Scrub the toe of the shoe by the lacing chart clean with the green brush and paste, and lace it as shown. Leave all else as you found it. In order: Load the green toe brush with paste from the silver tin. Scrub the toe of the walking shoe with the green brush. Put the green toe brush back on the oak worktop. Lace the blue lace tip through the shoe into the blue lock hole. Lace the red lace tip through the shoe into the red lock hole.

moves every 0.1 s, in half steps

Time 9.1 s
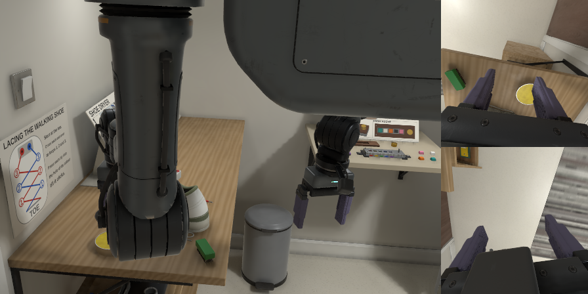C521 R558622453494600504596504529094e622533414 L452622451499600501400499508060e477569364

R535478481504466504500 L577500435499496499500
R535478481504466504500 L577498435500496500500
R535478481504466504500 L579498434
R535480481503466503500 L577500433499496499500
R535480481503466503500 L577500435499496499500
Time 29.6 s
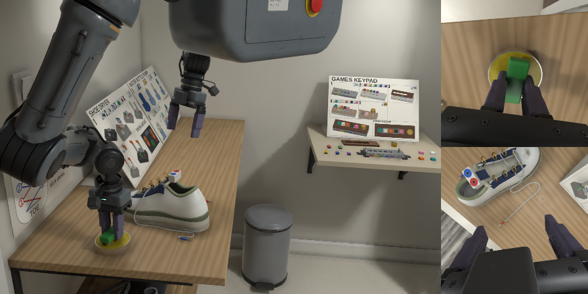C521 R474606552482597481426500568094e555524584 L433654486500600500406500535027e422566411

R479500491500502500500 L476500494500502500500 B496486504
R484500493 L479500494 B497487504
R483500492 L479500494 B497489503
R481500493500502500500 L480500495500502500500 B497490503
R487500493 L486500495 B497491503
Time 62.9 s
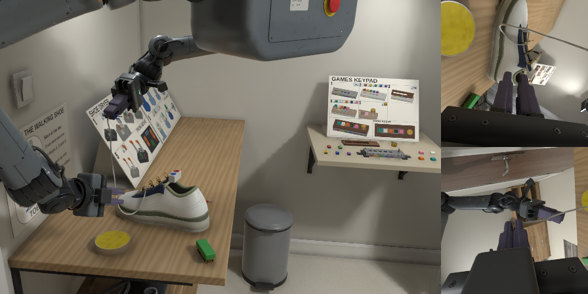C521 R430580510467534412506594534005e527535574 L440625485542545579505412548012e399524398

hold
hold
hold
hold
hold
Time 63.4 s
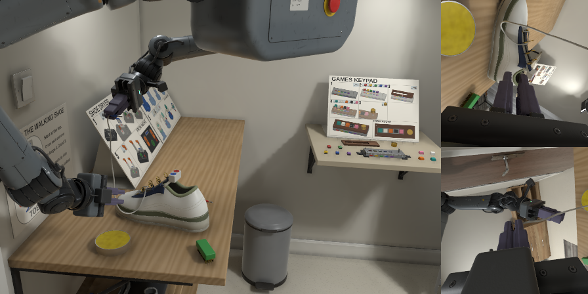C521 R430580510467534412506594534005e527535574 L440625485542545579505412548012e399524398

hold
hold
hold
hold
hold
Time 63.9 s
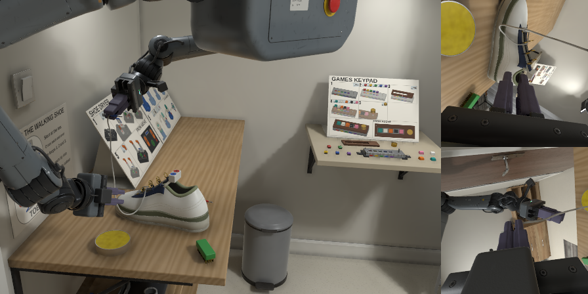C521 R430580510467534412506594534005e527535574 L440625485542545579505412548012e399524398

hold
hold
hold
hold
hold
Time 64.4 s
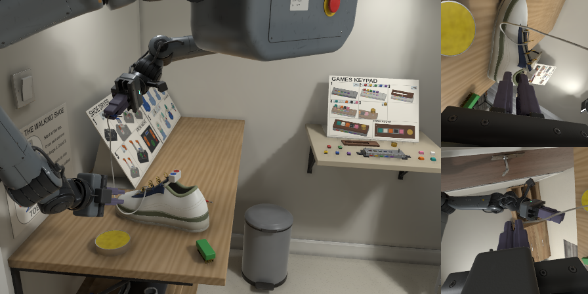C521 R430580510467534412506594534005e527535574 L440625485542545579505412548012e399524398

hold
hold
R506480500
R513460501
R519446504
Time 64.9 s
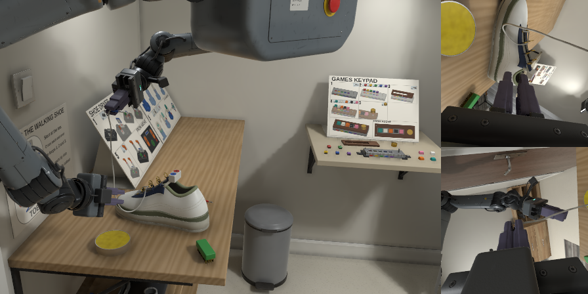C521 R431577510466534412506594534005e529535575 L440625485542545579505412548012e399524398

R524436504
R527426503e529478527
R526418505
R524416506
R521420506499498501500
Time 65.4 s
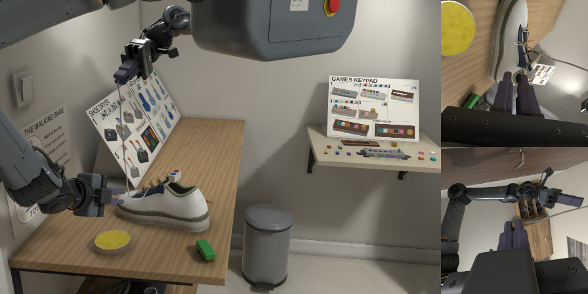C521 R438555511466535412506594535005e537529582 L440625485542545579505412548012e399524398

R519430507
R513442507
R510454507
R507466504
R504480501
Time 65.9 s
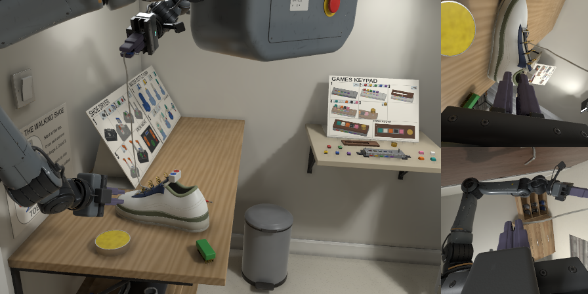C521 R442540513467534412505594534005e540525585 L440625485542545579505412547012e399524398

hold
hold
hold
hold
hold
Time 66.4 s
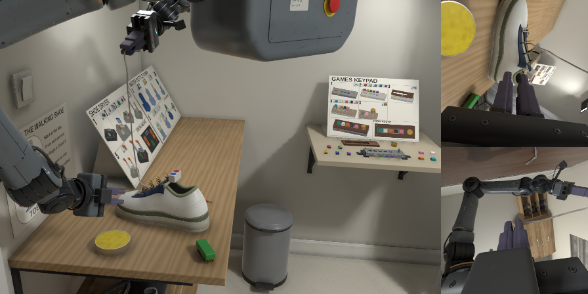C521 R442539513467534412505594534005e540525585 L440625485542545579505412548012e399524398

hold
hold
hold
hold
hold
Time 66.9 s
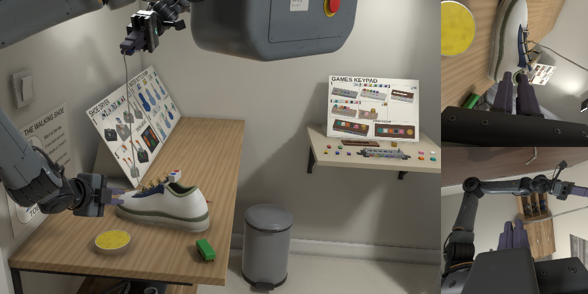C521 R442539513467534412505594534005e540525585 L440625485542545579505412548012e399524398

hold
hold
hold
hold
hold
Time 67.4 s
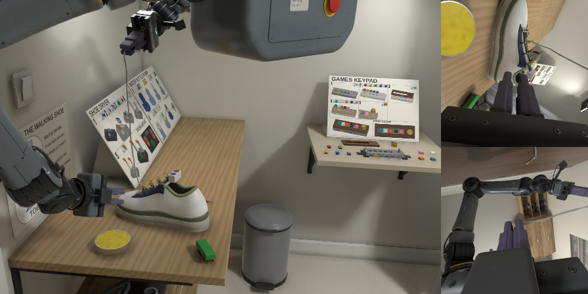C521 R442539513467534412505594534005e540525585 L440625485542545579505412548012e399524398

hold
R496486513
R492472526
R491460538
R492458550501500499500
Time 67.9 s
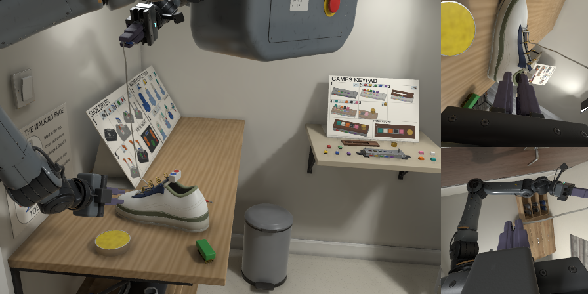C521 R441534518467534412505594534005e539521586 L440625485542545579505412547012e399524398

R496466571505502494500e502448518
R503480590511504491500e509440520
R511504599512506490500e513448518
R517522601514508488500e517452516
R521532603515508487500
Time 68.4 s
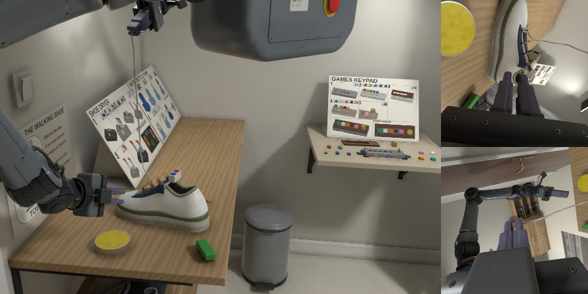C521 R442531539466543416513590541005e542507591 L440625485542545579505412547012e399524398

R521538600517506485500e505448510
R520556587518508484500e506450508
R516574573522510482500e500472503
R513592551522510482500e493500499
R508602529521510481500e491512495
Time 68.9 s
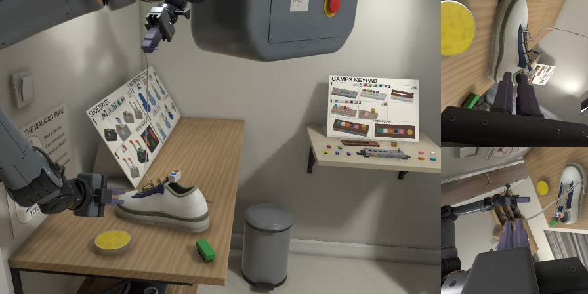C521 R447549564468563429531578555005e542499593 L440625485542545579505412548012e399524398

R508608521522510480500
R508608518522510482500
R508608518522512482500
R509608520522512482500
R506608520522510482500
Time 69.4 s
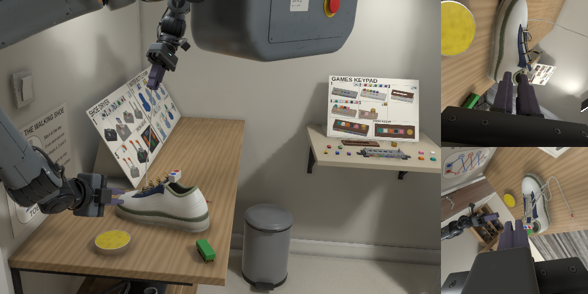C521 R449579570475581447549558565005e538506590 L440625485542545579505412548012e399524398

R505608518522510482500
R506608511522510482500e464526483
R507610504519510482500 L500500503
R503608494519508485500 L502506518503510494500
R501608484518508487500 L503510538504522487500
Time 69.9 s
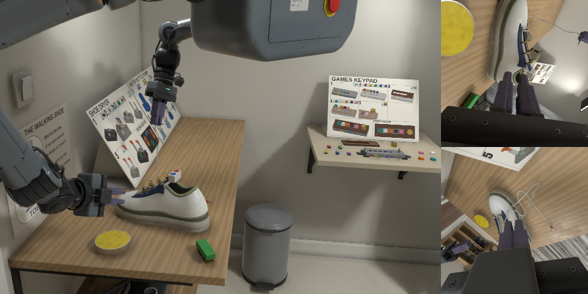C521 R451610572485592465563536569005e528515584 L440626486545544578505412547012e398525400

R499606480515508487500 L502512551507528484500
R498602470515508487500 L503514555508532483500
R490586447511506491500 L506516555508534480500
R481566424507502496500 L505518556508534480500
R475542410504500498500 L506520555508532483500
